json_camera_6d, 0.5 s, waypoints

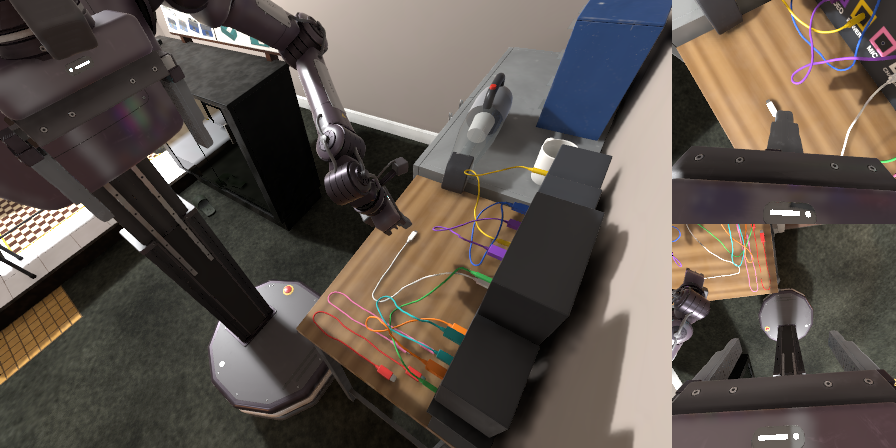R -183 -56 318, 15 62 77, -61 67 -42, 110. L 157 -3 722, 66 34 67, 28 72 -64, 0. Base. Camera 676, -16 -62 -77
{"right": {"position": [-0.183, -0.056, 0.318], "rotation": [0.774, 0.409, -0.484, -0.615, 0.670, -0.416], "gripper": 0.110}, "left": {"position": [0.157, -0.003, 0.722], "rotation": [0.701, -0.605, -0.378, 0.277, 0.719, -0.638], "gripper": 0.000}, "base": [0.000, 0.000, 0.000]}

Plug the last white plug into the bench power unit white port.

{"right": {"position": [-0.183, -0.056, 0.318], "rotation": [0.774, 0.409, -0.484, -0.615, 0.671, -0.415], "gripper": 0.110}, "left": {"position": [0.178, 0.022, 0.785], "rotation": [0.639, -0.718, -0.276, 0.459, 0.644, -0.612], "gripper": 0.032}, "base": [0.000, 0.000, -0.001]}
